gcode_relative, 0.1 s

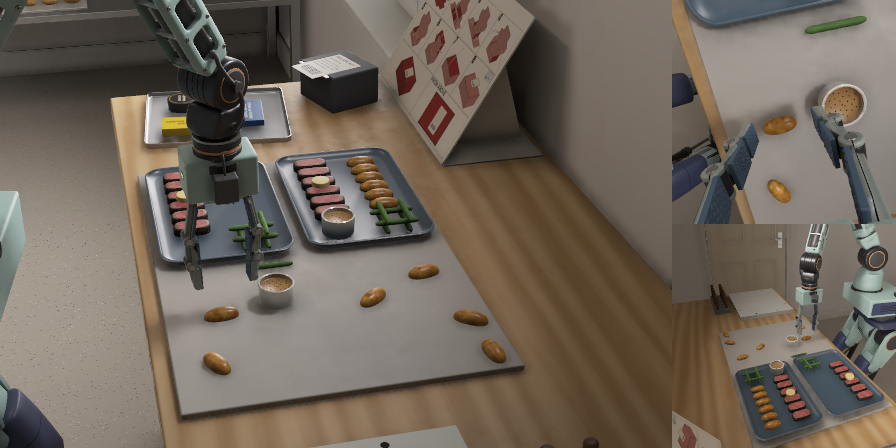R 368 130 78, 0 1 -100, 97 23 1, 64. Base. Camera 410 -1186 894, 7 87 -50, 100 -8 0

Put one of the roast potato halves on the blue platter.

G91 G1 X-1.5 Y-2.2 Z0.4 A-0.1 B0.2 C0.3 S63.9
